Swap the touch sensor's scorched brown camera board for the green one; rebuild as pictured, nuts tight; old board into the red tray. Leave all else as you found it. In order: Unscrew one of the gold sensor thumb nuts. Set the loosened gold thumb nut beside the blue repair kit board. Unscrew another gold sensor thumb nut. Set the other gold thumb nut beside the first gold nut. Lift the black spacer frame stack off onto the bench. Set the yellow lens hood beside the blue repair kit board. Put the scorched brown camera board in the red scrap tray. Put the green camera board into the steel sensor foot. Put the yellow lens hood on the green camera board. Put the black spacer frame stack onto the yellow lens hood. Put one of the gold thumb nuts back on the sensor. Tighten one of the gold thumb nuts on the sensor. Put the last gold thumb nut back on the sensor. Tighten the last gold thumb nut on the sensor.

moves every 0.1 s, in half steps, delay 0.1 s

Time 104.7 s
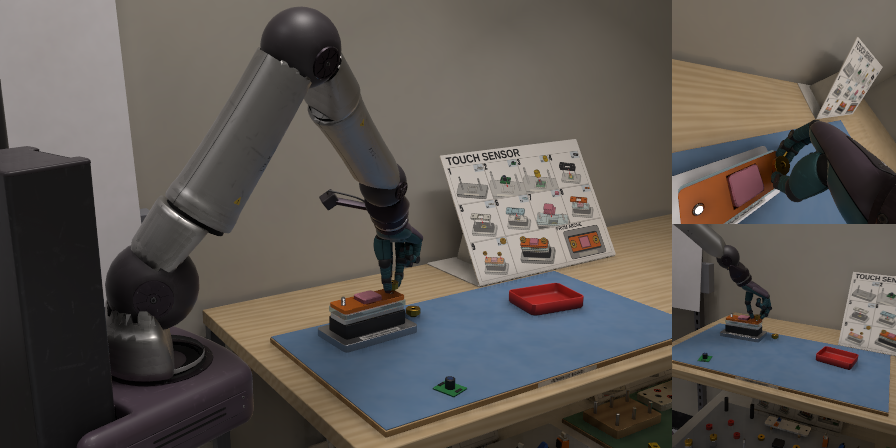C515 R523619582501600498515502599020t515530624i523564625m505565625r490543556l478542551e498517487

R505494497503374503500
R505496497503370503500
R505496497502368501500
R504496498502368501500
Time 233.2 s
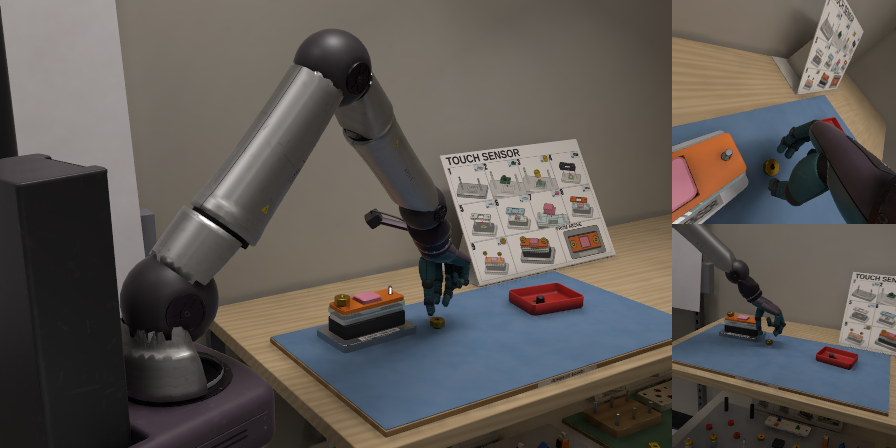C515 R544629580500600499545501589037t515521625i524572625m506573626r490540566l479539559e499518499

hold
hold
hold
R501510498
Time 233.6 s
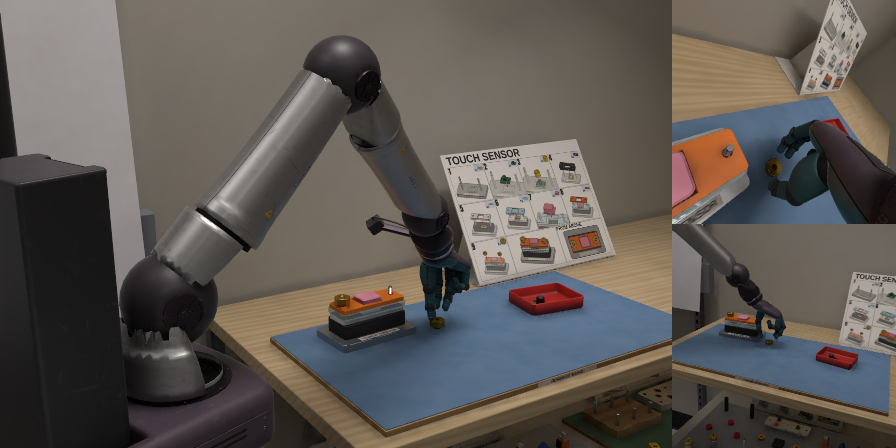C515 R544631581500600500544500590037t515521625i524572625m506573626r490540566l479539559e501520498

R502522501
R502530501
R500530500
hold
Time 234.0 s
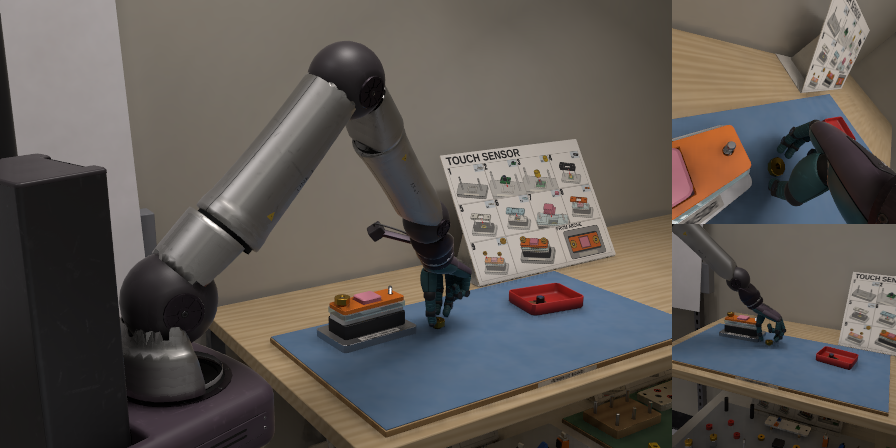C515 R544635581500600500544500590037t515521625i524572625m506573626r490540566l479539559e502522499

R498508499
hold
hold
hold
hold
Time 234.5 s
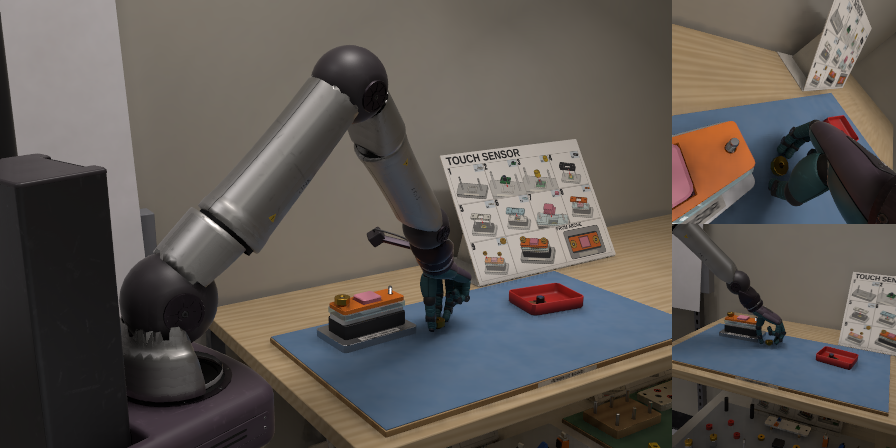C515 R544637581500600500544500590037t515521625i524572625m506573626r490540566l479539559e503523500

hold
hold
R498498499
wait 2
Rt500512500i500489500m500488500
hold
Rt500503499i500497500m500498499
Rt500507498i499499499m500498498r500500499
